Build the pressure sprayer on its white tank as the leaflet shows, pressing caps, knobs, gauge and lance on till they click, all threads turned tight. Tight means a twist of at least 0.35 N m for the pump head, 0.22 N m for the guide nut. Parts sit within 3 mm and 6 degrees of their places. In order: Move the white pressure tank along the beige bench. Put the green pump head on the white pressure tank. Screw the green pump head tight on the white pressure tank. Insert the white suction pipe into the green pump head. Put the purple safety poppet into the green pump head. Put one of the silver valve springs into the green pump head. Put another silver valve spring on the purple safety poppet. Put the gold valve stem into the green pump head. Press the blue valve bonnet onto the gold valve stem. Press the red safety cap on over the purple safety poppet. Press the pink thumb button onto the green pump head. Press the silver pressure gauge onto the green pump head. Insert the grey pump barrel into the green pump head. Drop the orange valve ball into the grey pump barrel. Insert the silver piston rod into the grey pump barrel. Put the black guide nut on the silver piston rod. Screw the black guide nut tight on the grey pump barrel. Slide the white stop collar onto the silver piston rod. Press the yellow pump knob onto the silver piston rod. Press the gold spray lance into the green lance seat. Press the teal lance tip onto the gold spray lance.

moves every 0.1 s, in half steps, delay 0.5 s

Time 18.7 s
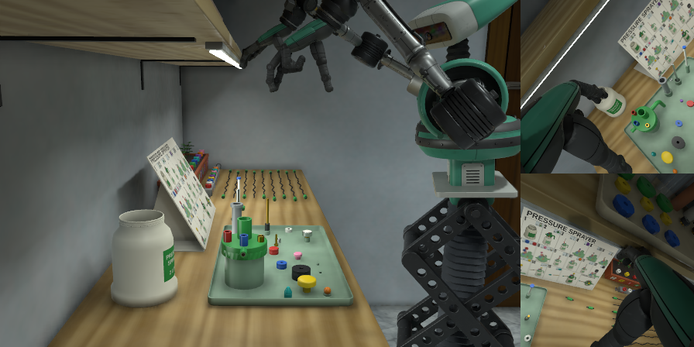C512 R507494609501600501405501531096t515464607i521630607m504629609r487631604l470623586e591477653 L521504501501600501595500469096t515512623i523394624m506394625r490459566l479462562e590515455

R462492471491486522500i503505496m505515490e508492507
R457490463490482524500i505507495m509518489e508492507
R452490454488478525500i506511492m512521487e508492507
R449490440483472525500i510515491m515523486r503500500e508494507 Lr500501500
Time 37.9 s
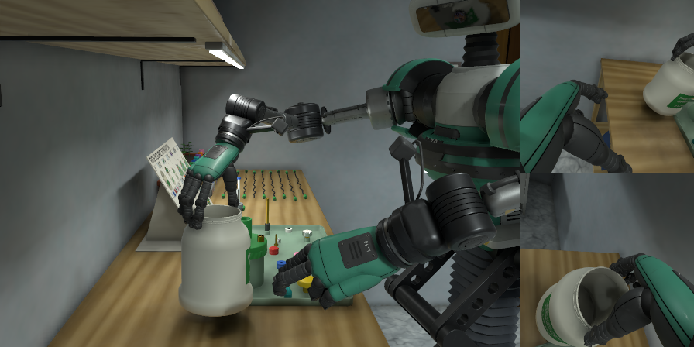C512 R484563461499600500441499420089t515494625i522599625m504597626r488595622l472595607e529530560 L522568398491571570598493520096t515512623i523394624m506394625r490460566l479461560e628501361

R579514459500490500500e498508478
R579524461498490499500e501518477
R562528469e503520482
R537530483498496499500e505518489
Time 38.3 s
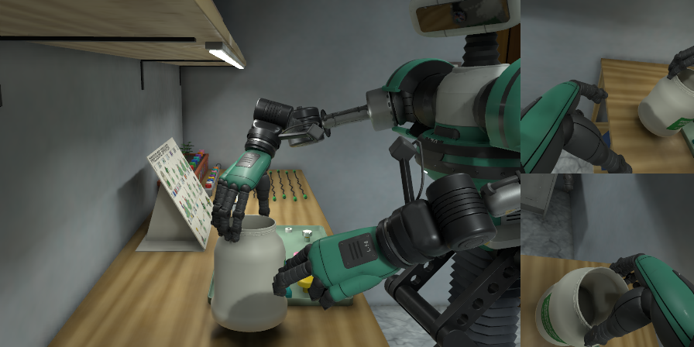C512 R501566452500600501448501415089t515494625i522599625m504597626r488595622l472595607e529532556 L522568398491571570598493520096t515512623i523394624m506394625r490460566l479461560e628501361

R516522493e503512497
R504516500t501522503i498483502
R500508500
R499504502
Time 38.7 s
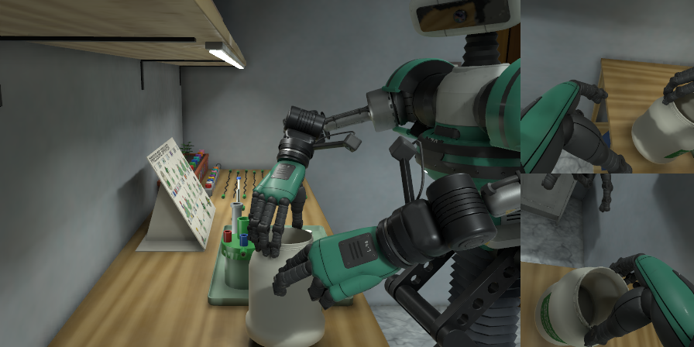C512 R514570445500600501453500412089t515494625i522599625m504597626r488595622l472595607e529533552 L522568398491571570598493520096t515512623i523394624m506394625r490460566l479461560e628501360

hold
hold
R500498500
hold
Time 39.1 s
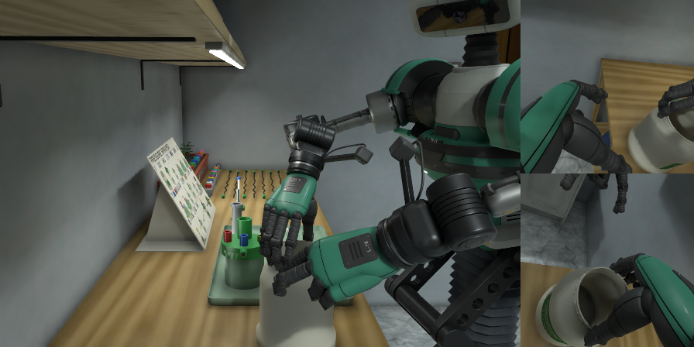C512 R517574444500600500454500411089t515494625i521599625m504597626r488595622l472595607e530536551 L522568398491571570598493520096t515512623i523394624m506394625r490460566l479461560e628501361

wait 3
R500498500
hold
Rt500521503i499482502m501493500
Rt500520503i499483502
